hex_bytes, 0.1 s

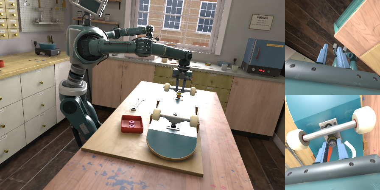R 264 368 1235, -1 100 0, 96 1 -28, 26. L 66 259 1834, -1 100 0, 27 0 -96, 26. Base. Camera 492, 3 32 95, 100 -10 0

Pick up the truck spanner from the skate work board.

80080079A8007FD7DFC3C800800800800800800C3B800800800
